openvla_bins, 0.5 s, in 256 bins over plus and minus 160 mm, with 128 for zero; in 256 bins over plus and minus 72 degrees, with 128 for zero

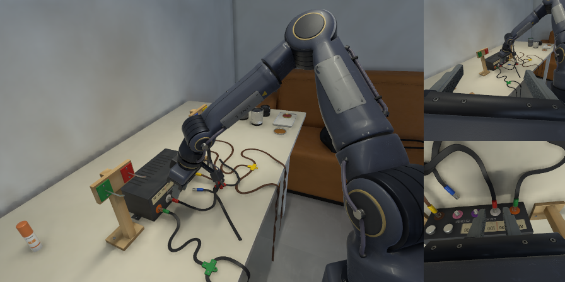R -96 146 692, -29 73 62, -45 46 -76, 30. L 27 185 30, -29 -38 88, 95 -1 31, 110. Camera 1315, -8 -87 -49

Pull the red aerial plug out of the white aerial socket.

119 154 150 128 128 128 70 128 128 128 128 128 128 255
